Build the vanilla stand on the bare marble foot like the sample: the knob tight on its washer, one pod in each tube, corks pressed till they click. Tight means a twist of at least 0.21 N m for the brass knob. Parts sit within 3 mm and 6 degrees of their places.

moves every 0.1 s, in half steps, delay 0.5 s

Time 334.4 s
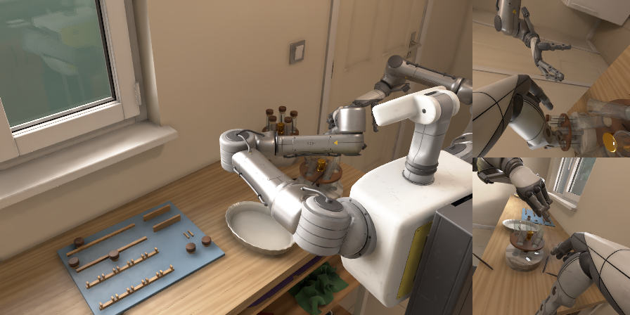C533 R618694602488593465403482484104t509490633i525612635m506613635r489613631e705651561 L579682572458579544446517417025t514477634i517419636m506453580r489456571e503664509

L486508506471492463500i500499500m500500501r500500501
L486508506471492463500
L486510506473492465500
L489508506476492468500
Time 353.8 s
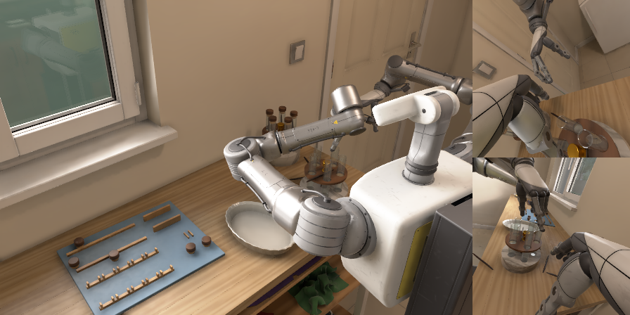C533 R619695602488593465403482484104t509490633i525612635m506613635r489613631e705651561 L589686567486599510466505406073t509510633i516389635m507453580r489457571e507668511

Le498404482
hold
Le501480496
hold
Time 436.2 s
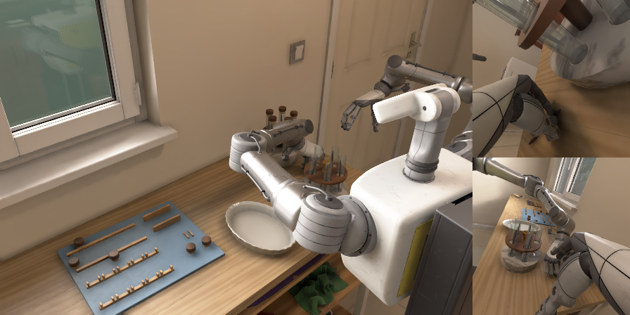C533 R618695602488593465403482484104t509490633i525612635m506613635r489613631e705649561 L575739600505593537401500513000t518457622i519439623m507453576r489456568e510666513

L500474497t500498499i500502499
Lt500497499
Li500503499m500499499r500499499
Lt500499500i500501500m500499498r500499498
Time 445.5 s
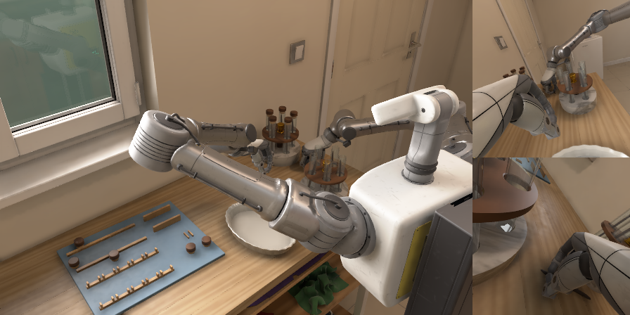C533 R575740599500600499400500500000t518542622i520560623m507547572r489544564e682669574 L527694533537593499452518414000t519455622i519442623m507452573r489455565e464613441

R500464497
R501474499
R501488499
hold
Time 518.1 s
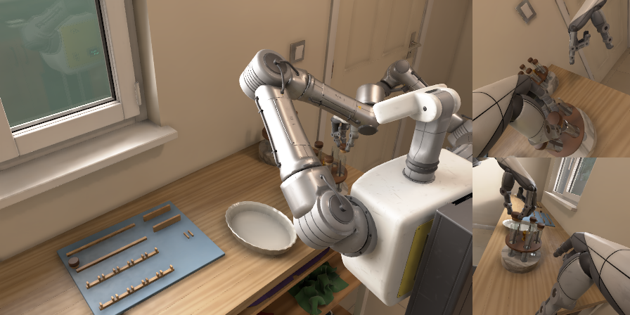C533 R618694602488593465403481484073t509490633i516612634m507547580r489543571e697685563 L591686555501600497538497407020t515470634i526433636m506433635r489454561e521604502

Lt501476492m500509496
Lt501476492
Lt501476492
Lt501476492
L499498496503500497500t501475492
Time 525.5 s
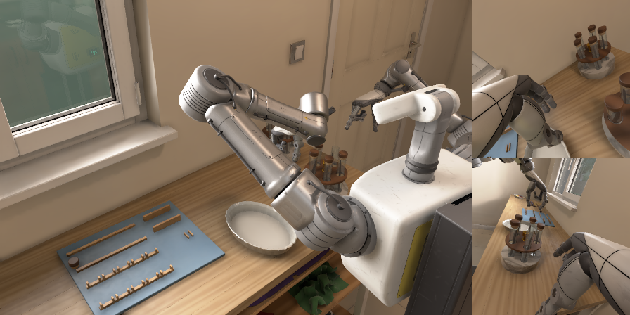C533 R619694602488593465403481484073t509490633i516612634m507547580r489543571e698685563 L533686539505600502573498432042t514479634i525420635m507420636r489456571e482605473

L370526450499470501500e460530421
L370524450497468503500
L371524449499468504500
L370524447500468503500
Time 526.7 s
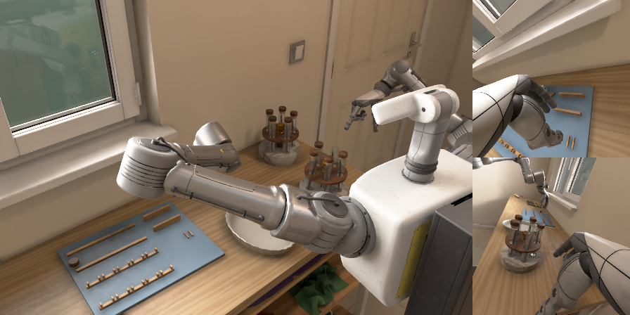C533 R618694602488593465403481484073t509490633i516612634m507547580r489543571e698685563 L456701511503600501599497489042t514479634i525420635m507420636r489456571e458622424

L379524437500468503500e496516490
L379522437500468503500e494518500
L381524436500470503500e493518510
L382524437499470504500e493518518
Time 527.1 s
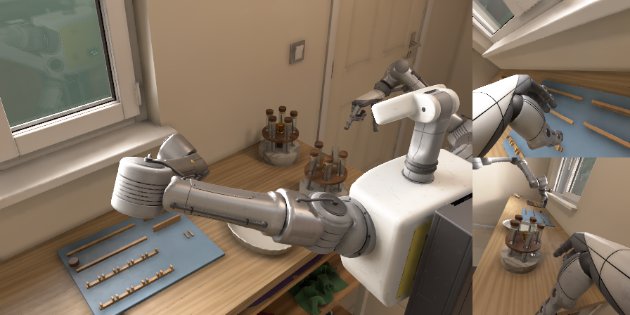C533 R618694602488593465403481484073t509490633i516612634m507547580r489543571e698685563 L427708497502600501599498514042t514479634i525420635m507420636r489456571e458625415

L391526443499472504500e490522530
L403530450500476503500e489524537
L432538467500482503500e490526535
L459542479500488503500
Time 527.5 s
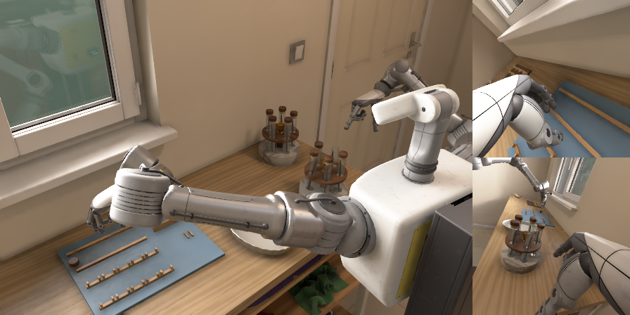C533 R618694602488593465403481484073t509490633i516612634m507547580r489543571e698685563 L405712485502600501595498532042t514479634i525420635m507420636r489456571e457629413

L484536493
L496524499
L503510503
hold
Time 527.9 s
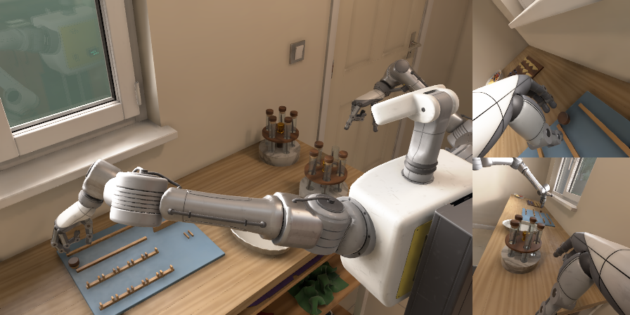C533 R618694602488593465403482484073t509490633i516612634m507547580r489543571e698685563 L385719474501600500587499548042t514479634i525420635m507420636r489456571e455633418

hold
L501498499
hold
hold
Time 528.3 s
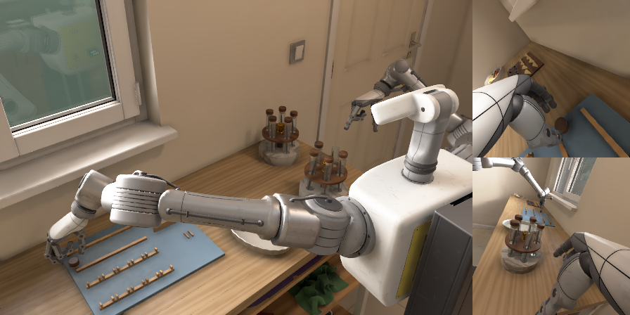C533 R618694601488593465403482483073t509490633i516612634m507547580r489543571e698685563 L383725474500600500586500550042t514479634i525420635m507420636r489456571e454636420

L503498500
hold
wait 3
L504510499
L504522499
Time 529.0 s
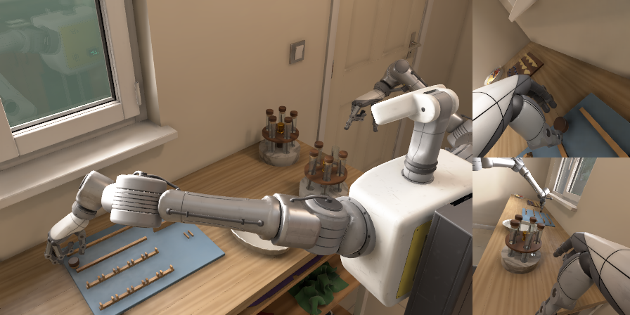C533 R618694601488593465403482484073t509490633i516612634m507547580r489543571e698685563 L383725474500600500586500550042t514479634i525420635m507420636r489456571e454636420

L501530499
L500526497
L501516499
L503504500
hold
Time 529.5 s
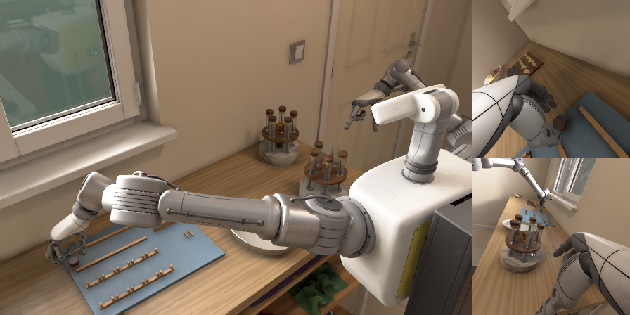C533 R618694601488593465403482484073t509490633i516612634m507547580r489543571e698685563 L383727474500600500586500550042t514479634i525420635m507420636r489456571e454637421

hold
hold
hold
Lt501497500i500502500m500503500
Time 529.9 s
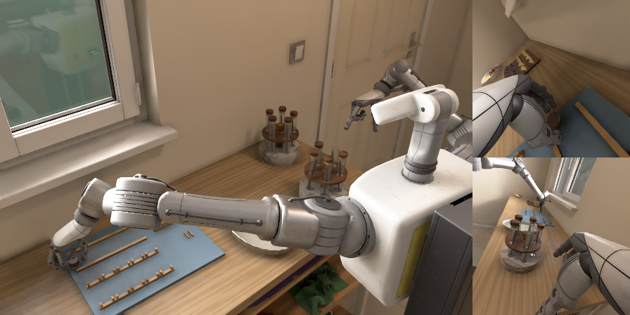C533 R618694601488593465403482483073t509490633i516612634m507547580r489543571e698685563 L383731474500600500586500550042t514479634i525420635m507420636r489456571e454639422

Lt501494500i500505500m500506500
hold
Lt501495500i500505500m500506500
Lt501496500i500505500m500506500
Lt501496500i500505500m500506500
Lt501496500i500505500m500506500
Lt500501500i500505500m500501499
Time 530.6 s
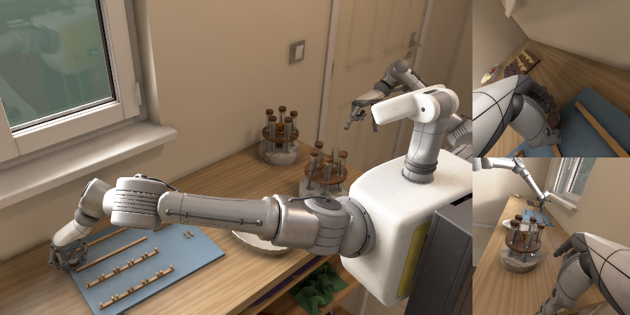C533 R618694602488593465403482484073t509490633i516612634m507547580r489543571e698685563 L383731474500600500586500550035t514475634i525423635m507424636r489456571e454639422

Li500505500
Lt501492498i500502499m500505498r500500499
Lt502482495i499504498m500509497r500500497
Lt502483496m500507498
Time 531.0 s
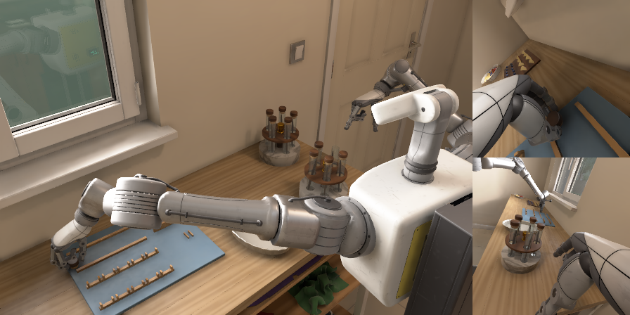C533 R618694602488593465403482484073t509490633i516612634m507547580r489543571e698685563 L383731474500600500586500550025t515471634i525429636m507430636r489456571e454639422

Lt502483496i499507498m500508497r500500497
Lt501484496m500509497r500500497
Lt501483496i499508498r500500497
Lt501483495m499510496r500500497
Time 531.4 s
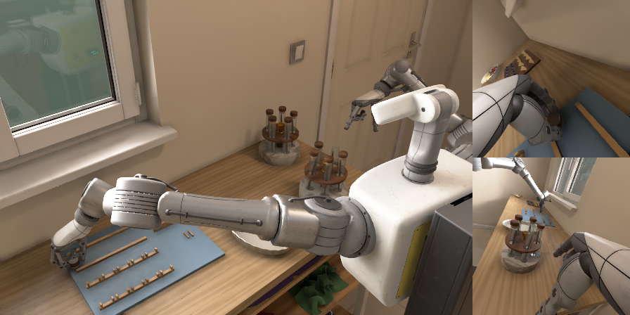C533 R618694602488593465403482484073t509490633i516612634m507547580r489543571e698685563 L383731474500600500586500550023t515471634i526432636m507432635r489456571e454639422

Lt502482495r500499497
Lt502482495r500499497
Lt502481494r500499497
Lt502481494i498508497m500510496
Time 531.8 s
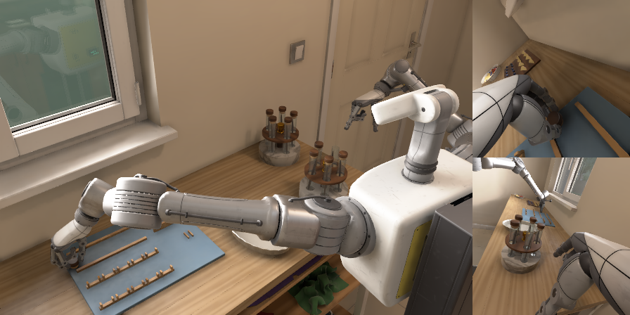C533 R618694601488593465403482484073t509490633i516612634m507547580r489543571e698685563 L383731474500600500586500550021t515469634i526432635m507432635r489456566e454639422

Lt502481494i498509497r500499498
Lt502481494m500511496
Lt502480494r499499499
Lt502480494
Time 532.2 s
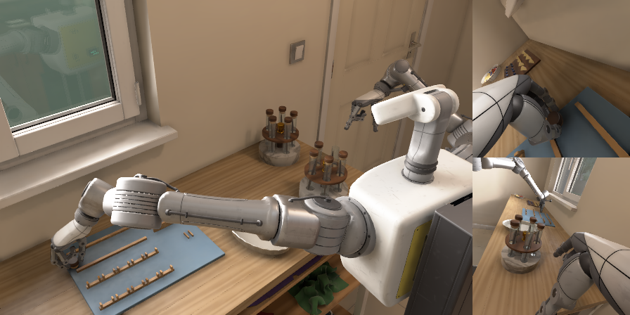C533 R618694602488593465403482484073t509490633i516612634m507547580r489543571e698685563 L383731474500600500586500550021t515469634i526432635m506432635r489455563e454639422

Lt502479494m500512495
Lt502479493i499510497
L501496499t502479493m499512495
L501492499t502478493
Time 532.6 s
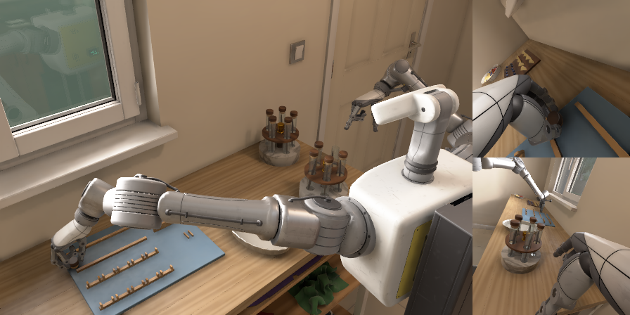C533 R618694602488593465403482484073t509490633i516612634m507547580r489543571e698685563 L383731474500600500586500550021t515469634i525431635m507432635r489454560e454639422

L503472500t502478493
L507430501t502478493
L527402510500506500500t502478493e511456477
L567408526500514500500t502478493
L604430543499520499500t502478493m500513494
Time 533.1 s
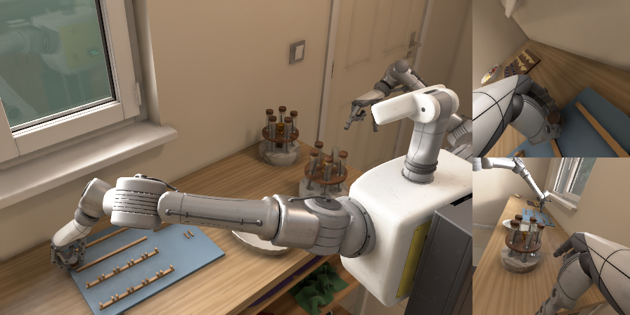C533 R618694602488593465403482484073t509490633i516612634m507547580r489543571e698685563 L383731474500600500586500550021t515469634i526432635m506432635r488454560e454639422

L622452556499524499500t502478493
L629466560499526499500t502478493e507478499
L632474560499526499500t502478493e506476511
L632474560499526499500t502478493
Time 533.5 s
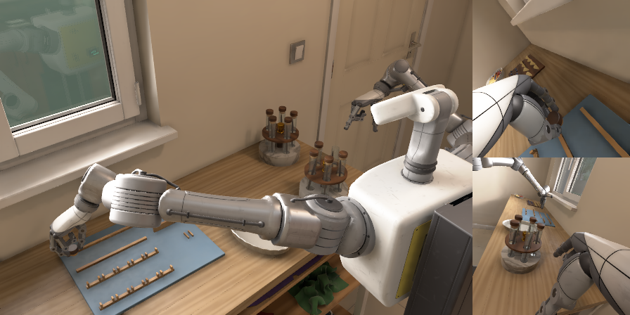C533 R618694601488593465403482483073t509490633i516612634m507547580r489543571e698685563 L389716477500600500589500546020t515469634i526432635m506432635r488454560e456631416

L632474560500526497500t502478493
L631474558500526497500t502478493
L632474560500528497500t502478493e505478549
L632474560497528497500t502478493e506474562
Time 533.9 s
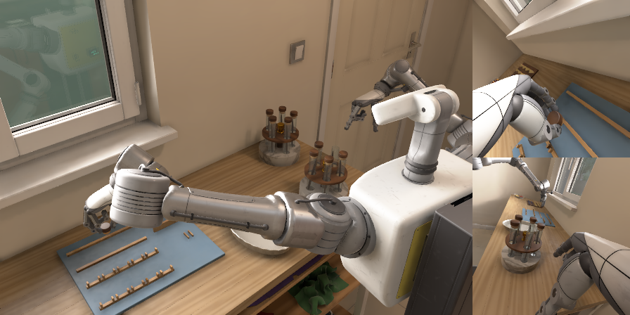C533 R618694602488593465403482483073t509490633i516612634m507547580r489543571e698685563 L414707488499600500595501530020t515469634i526432635m507432635r488454560e458626413

L633472558497526497500t502478493e509472571
L633472558500526497500t502478493e512474576
L633474558500526497500t502478493e516472583
L632474560499528499500t502478493e522470592
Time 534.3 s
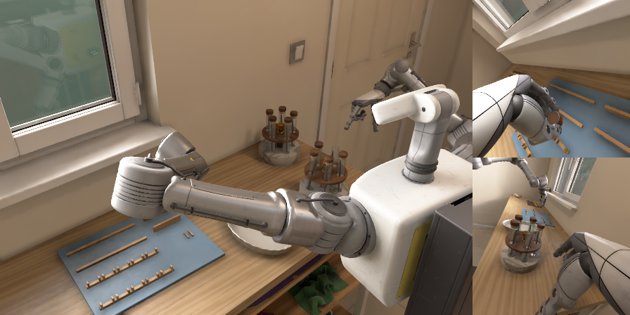C533 R618694602488593465403482483073t509490633i516612634m507547580r489543571e698685563 L440702501499600500599501512020t515469634i526432635m507432635r488454560e458623419

L631474558499528499500t502478493e529470596
L631472558500526497500t502478493e537468599
L631474558500526497500t502478493e546466599
L631474558499526499500t502478493
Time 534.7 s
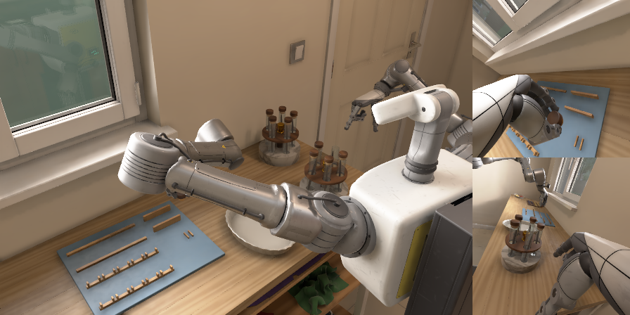C533 R618694602488593465403482483073t509490633i516612634m507547580r489543571e698685563 L467696513499600499600501494020t515469634i526432635m507432635r488454560e461617433

L631472558499526499500t502478493
L631472558500526497500t502478493
L628472556500528497500t502478493e569478587
L628474556500528497500t502478493e576478583
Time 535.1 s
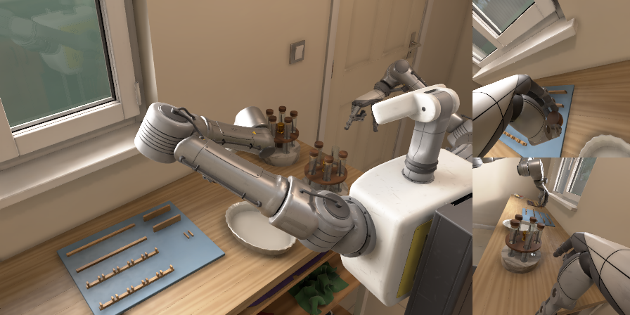C533 R618694602488593465403482483073t509490633i516612634m507547580r489543571e698685563 L494691525499600499597501475020t515469634i526432635m507432635r488454560e468610452

L628472556501526499500t502478493
L628472556501526499500t502478493
L628472558500526497500t502478493
L626472557500526497500t502478493e588496564
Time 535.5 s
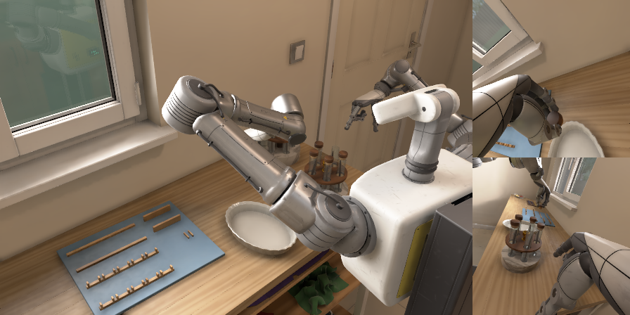C533 R619695602488593465403482483073t509490633i516612634m507547580r489543571e698685563 L520686538499600498590500457020t515469634i526432635m507432635r488454560e481605472

L626472557501526499500t502478493e592496560
L625474556501526499500t502478493e592500555
L625476556501526499500t502478493
L612486552501524499500t502478493
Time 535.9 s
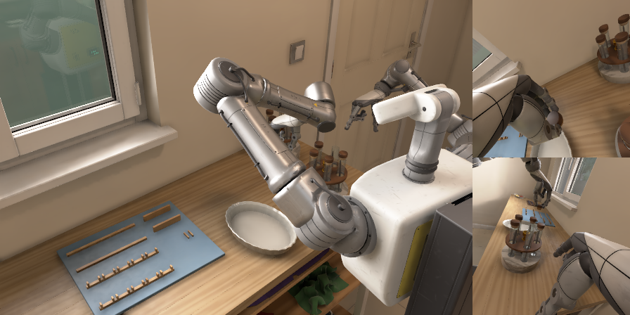C533 R619694602488593465403482483073t509490633i516612634m507547580r489543571e698685563 L550680552499600497580499440020t515469634i526432635m507432635r488454560e498601487

L594506542501520499500t502478493
L565530531501514499500t502478493
L533548515503508497500t502478493
L507550504t502478493
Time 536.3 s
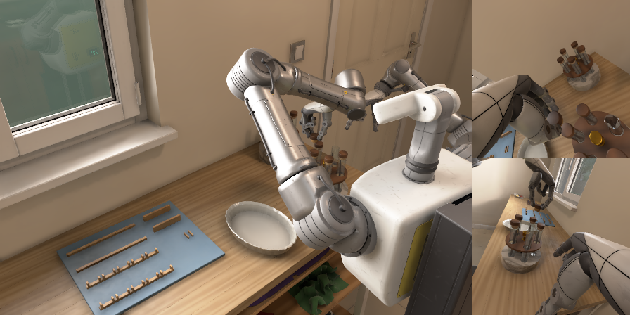C533 R619694602488593465403482483073t509490633i516612634m507547580r489543571e698685563 L573676562498600497569499428020t515469634i526432635m507432635r488454560e518601498

L497540497t502478493
L496524496t502478493
Lt502478493
Lt502478493
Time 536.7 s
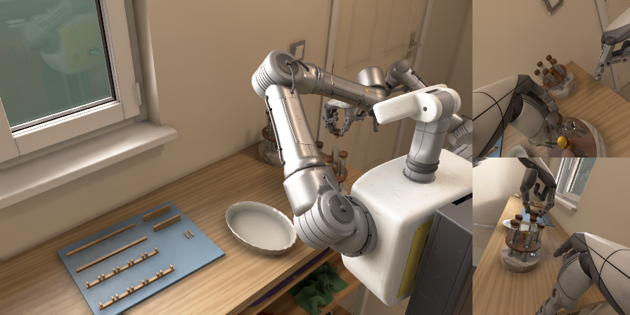C533 R619695602488593465403481483073t509490633i516612634m507547580r489543571e697685563 L588682569498600497561499421020t515469634i526432635m507432635r488454560e529606506

L500498497t502478493
Lt502479493
Lt502479493
Lt502478493
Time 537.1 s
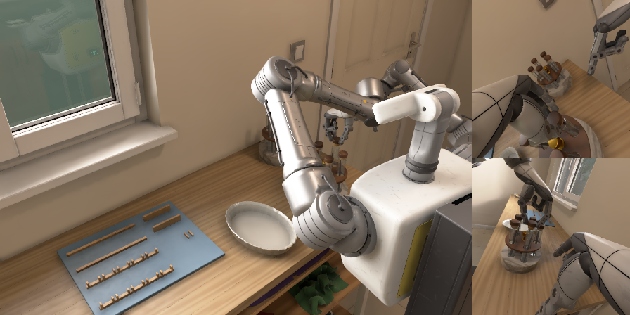C533 R618694602488593465403481483073t509490633i516612634m507547580r489543571e698685563 L588687569499600498561499421020t515469634i526432635m507432635r488454560e528610508

Lt502478493m499513494
L497500497500500497500t502478493
L496504496501500493500t502478493e489504500
L497506494t502478493
L497506494501500496500t502478493
L499506496501500499500t502478493
L499508499t502478493
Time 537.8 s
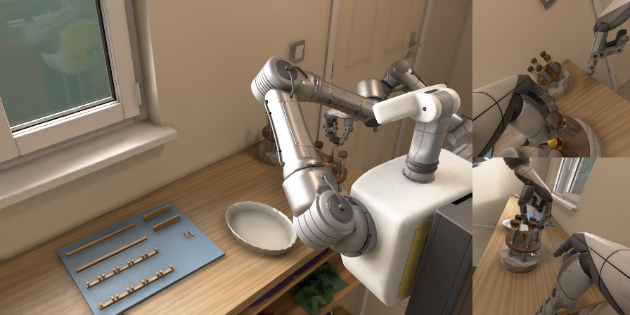C533 R619694602488593465403481484073t509490633i516612634m507547580r489543571e698685563 L588687569499600498561499421020t515469634i526432635m506432635r488454560e528610508

L500508497t501478493
L500508497t501478493
L500506497t501479493
L500506497t501479493
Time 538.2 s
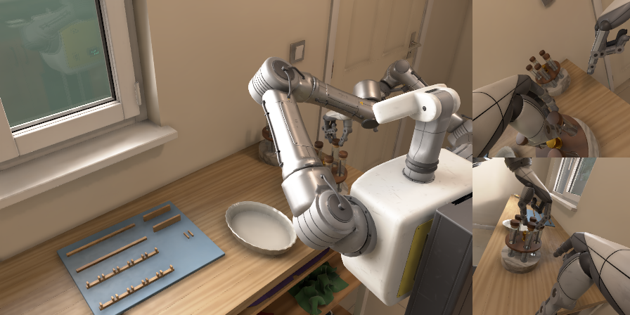C533 R618694602488593465403481484073t509490633i516612634m507547580r489543571e698685563 L588688569503600498561497421020t515469634i526432635m506432635r488454560e526610507

L499504496t501478493
L499502496t501478493m500513494
Lt501478493
Lt501478493
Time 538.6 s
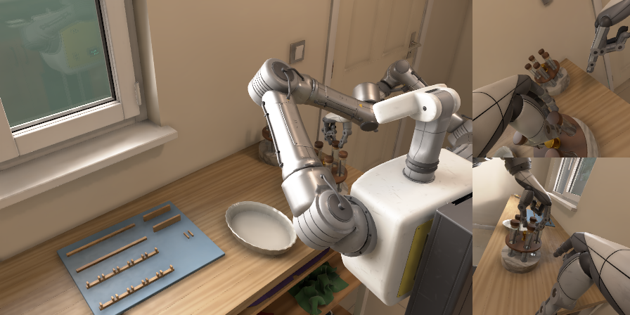C533 R619694602488593465403481484073t509490633i516612634m507547580r489543571e698685563 L588690569503600499561497421020t515469634i526432635m506432635r488454560e526611508

Lt501478493
Lt501478493
Lt501478493
L499500496t501478493
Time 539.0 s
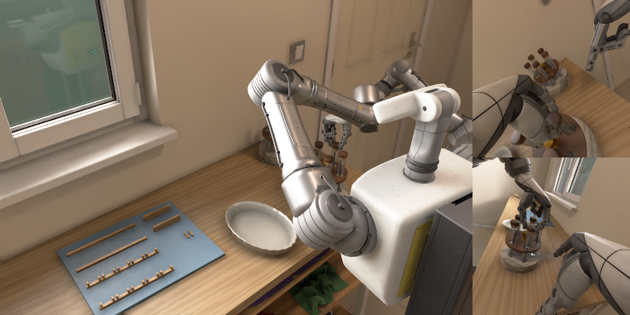C533 R619694602488593465403481484073t509490633i516612634m507547580r489543571e698685563 L588691569503600499561497421020t515469634i526432635m506433635r488454560e526612508

Lt501478493
Lt501478493
Lt501478493
Lt501478493
Lt501478493
Lt501483495i498508497m500511495
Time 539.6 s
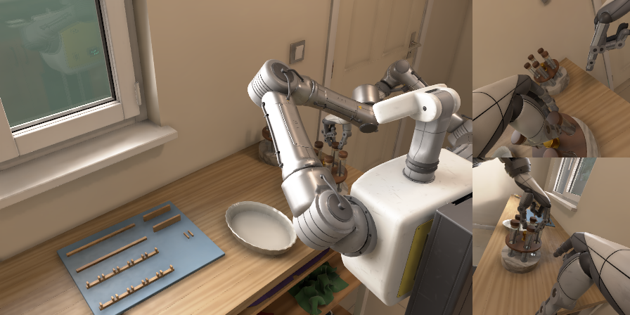C533 R619694602488593465403481484073t509490633i516612634m507547580r489543571e698685563 L588691569503600499561497421020t515469634i526432635m507433635r488454560e526612508

Lt500493498i499503499m500504498
Lt500501500i500499500m500499500
hold
Li500499500m500499500
Lt500500499i500499500m500499500
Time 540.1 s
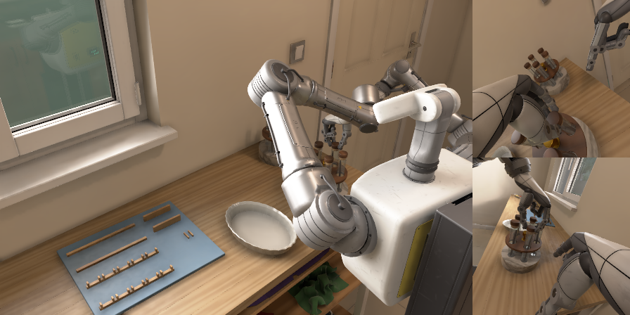C533 R619694602488593465403481484073t509490633i516612634m507547580r489543571e698685563 L588691569503600499561497421021t515469634i526432635m507433635r488454560e526612508

Lt500502500i500497500m500497500
Lt499506500i500492500m500492500r500501503
Lt499507500i500491500m500490500r500501506
Lt499504500i500494500m500493500
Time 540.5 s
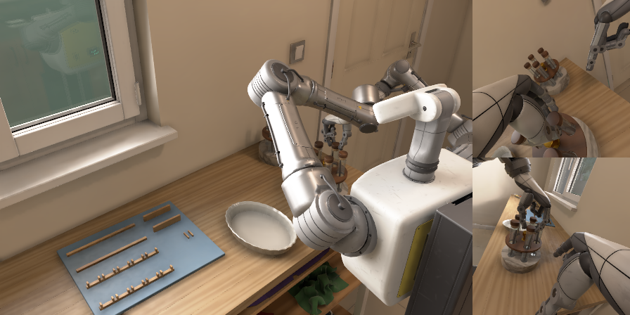C533 R619694602488593465403481484073t509490633i516612634m507547580r489543571e698685563 L588691569503600499561497421024t515472634i526431635m507431635r488454560e526612508

Lr501501506
Lr501501505
L499496496
L499480496r500501502
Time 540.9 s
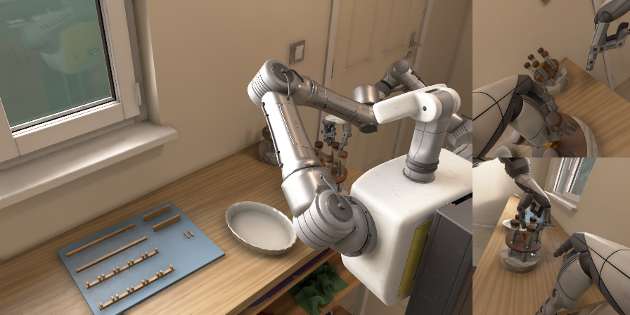C533 R619694602488593465403481484073t509490633i516612634m507547580r489543571e698685563 L588691569503600499561497421033t514475634i526425635m507425635r488455562e526612508

L500464497
L500468497
hold
hold
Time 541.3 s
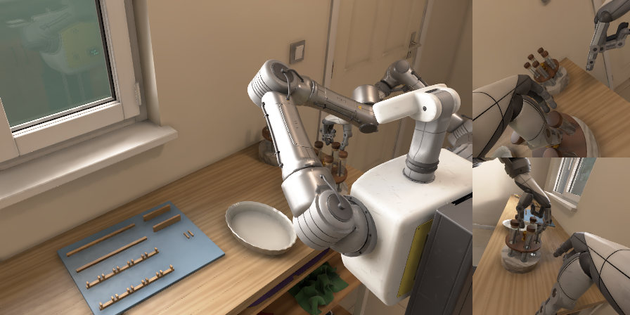C533 R619694602488593465403481484073t509490633i516612634m507547580r489543571e698685563 L588691569503600499561497421040t514478634i526421635m507421635r489456570e526612508

hold
hold
hold
hold
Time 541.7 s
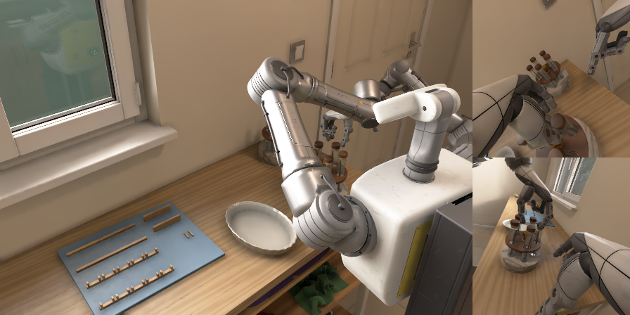C533 R619694602488593465403481484073t509490633i516612634m507547580r489543571e698685563 L588686569503600499561497420040t514478634i526421635m507421635r489457571e526609507

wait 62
Lt500499500i500497501
Lt503484500i500487501m500491503r500501505
Lt508455493i502456493m500466504r499496528
Lt513433478i503438478m499443495r495458556
Lt514435468i502444471m498430476r492401539
Li501472481m498454478r493397506
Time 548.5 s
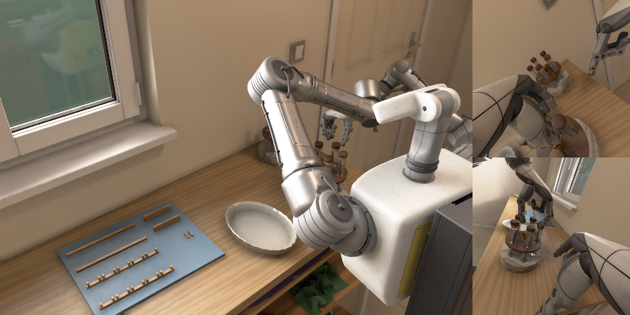C533 R619694602488593465403481484073t509490633i516612634m507547580r489543571e698685563 L588686569503600499561497421041t514477634i526419636m507420635r489457571e526609507

Lt504482485i500490491m499475481
Li499498498m499493493
Lt499504501i494516514m499513509r501501501
Lt497519500i490551529m499566522r502535518
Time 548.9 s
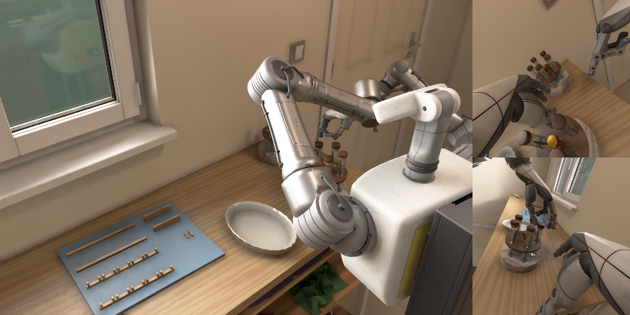C533 R619694602488593465403481484073t509490633i516612634m507547580r489543571e698685563 L588686569503600499561497421039t528407612i529353613m506350625r483389631e526609507

Lt494538493i491584526m501605492r505588507
Lt494547485i496576511m503592454r507598463
Lt496534484i500551499m502547447r506565444
Lm501511471r503520460
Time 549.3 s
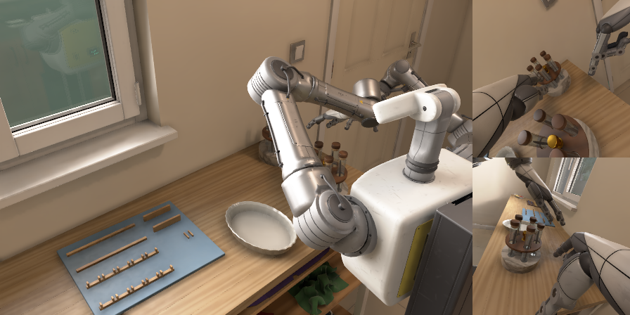C533 R619694602488593465403481484073t509490633i516612634m507547580r489543571e698685563 L588686569503600499561497421034t530397603i527352612m504340616r481350611e526609507

Lt500505494m500501491
Li501505499r500500495
Lt500503497i500502500r500500495
Lt500502499i500502499
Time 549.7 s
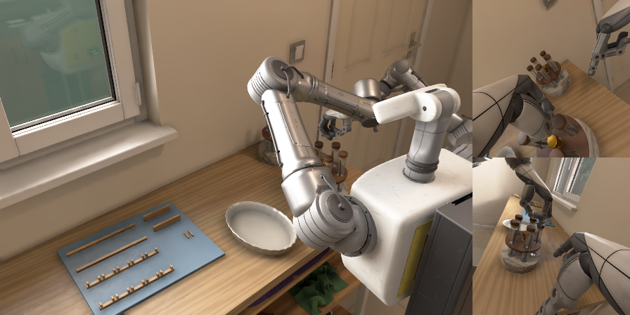C533 R619694602488593465403481484073t509490633i516612634m507547580r489543571e698685563 L588686569503600499561497421000t523446594i518437637m506452589r489455588e526609507

Lt500501499
hold
L499496496506500503500i500502500
L500494494511500506500
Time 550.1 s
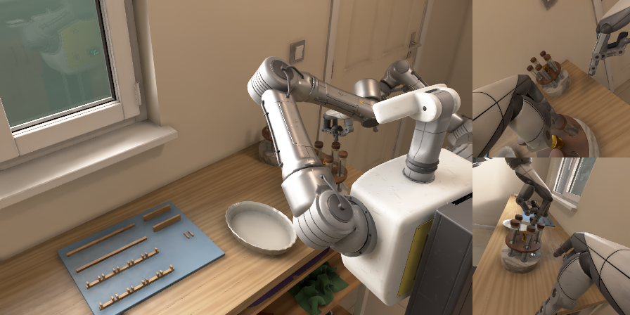C533 R619694602488593465403481484073t509490633i516612634m507547580r489543571e698685563 L588686569503600499561497421000t523451588i518447635m506453580r489457573e526609507

L501492490524500510500
L503494486535500515500i500499500e531482497
L503498486540500520500
L504506487537500520500
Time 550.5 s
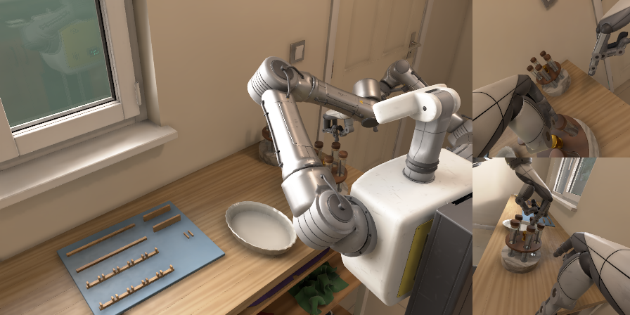C533 R618694602488593465403481484073t509490633i516612634m507547580r489543571e698685563 L588686569502600500561499421000t522452587i519448634m506453580r489457571e526609507

L503512491524500513500i500501500
L500514494i500502500
L497516497i500501500
L497518497i500499500
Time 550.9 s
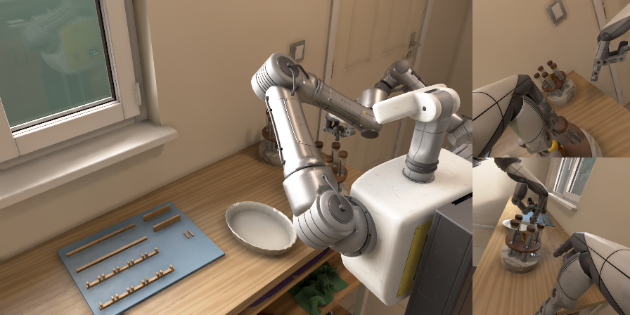C533 R618694602488593465403481483073t509490633i516612634m507547580r489543571e698685563 L587685568492597521560522423000t522452587i519449634m506453580r489457571e531606506

L499520496
L500526494
L500532497i500499500
L499538499
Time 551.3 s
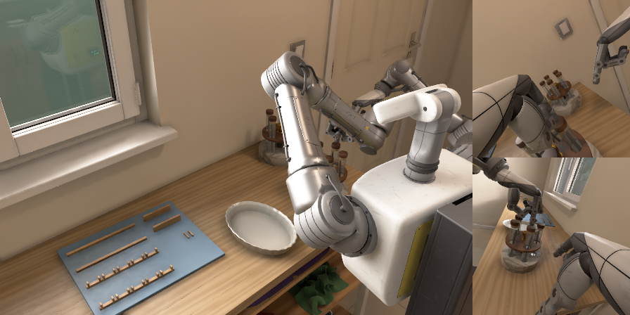C533 R619694602488593465403481484073t509490633i516612634m507547580r489543571e697685563 L588688568487594532558533426000t522452587i519450634m506453580r489457571e535607508

L497540500496500499500i500499500
hold
L497540500
hold
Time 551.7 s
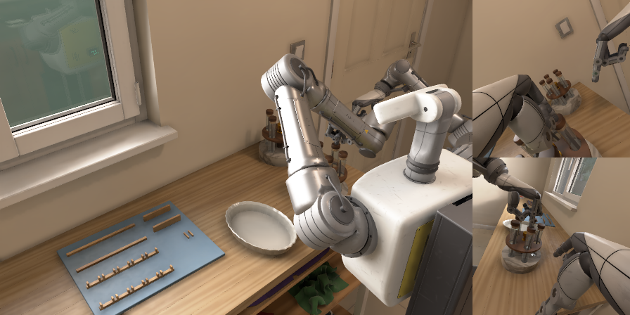C533 R619694601488593465403481484073t509490633i516612634m507547580r489543571e697685563 L588689568487593534558535427000t522453587i519449634m506453580r489457571e535608508

hold
Li499499500
L496538499
L496530499
L496520499e503504503
